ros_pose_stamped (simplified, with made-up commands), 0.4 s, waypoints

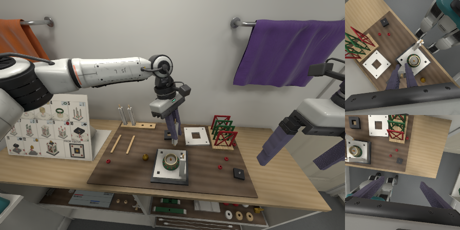R 333 -275 1097, 0 0 -100, 0 -100 0, 128. L 475 16 1008, -14 -21 -97, -85 53 0, 18. Base. Head 4 40. Camera 155 7 1377, 76 6 -64, 8 -100 0
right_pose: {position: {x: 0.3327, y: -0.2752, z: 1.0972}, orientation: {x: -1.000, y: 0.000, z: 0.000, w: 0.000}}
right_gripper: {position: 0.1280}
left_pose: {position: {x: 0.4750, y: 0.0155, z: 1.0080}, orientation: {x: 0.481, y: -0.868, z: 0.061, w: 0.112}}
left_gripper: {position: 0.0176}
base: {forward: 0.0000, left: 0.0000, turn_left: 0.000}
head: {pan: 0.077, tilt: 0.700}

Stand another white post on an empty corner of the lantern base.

right_pose: {position: {x: 0.3330, y: -0.2754, z: 1.0971}, orientation: {x: -1.000, y: 0.000, z: 0.000, w: 0.000}}
left_pose: {position: {x: 0.4647, y: -0.0167, z: 0.9943}, orientation: {x: 0.695, y: -0.707, z: 0.091, w: 0.095}}
left_gripper: {position: 0.0000}
head: {pan: 0.078, tilt: 0.700}
